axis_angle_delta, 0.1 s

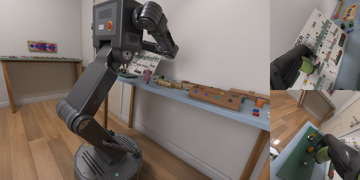R 279 194 886, 0 0 -100, 1 100 0, 13, tips 15 27 125, 15 67 126, 6 43 74, -10 40 66, -21 39 59. L 484 263 995, 1 0 -100, -77 64 0, 13, tips 15 -27 124, 15 -67 125, 6 -44 74, -10 -41 66, -21 -40 60. Base. Camera -481 -636 1005, 71 64 -28, 69 -72 9

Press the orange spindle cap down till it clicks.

right position: 0.1 -0.5 -0.1; gripper: 1.3; thumb: 0.0 0.0 0.0; index: 0.0 0.0 0.0; middle: 0.0 0.0 0.0; ring: 0.0 0.0 0.0; little: 0.0 0.0 0.0
left position: 0.0 0.0 0.0; gripper: 1.2; index: 0.0 0.0 0.0; middle: 0.0 0.0 0.0; ring: 0.0 0.0 0.0; little: 0.0 0.0 -0.1
base: 0.0 0.0 0.0
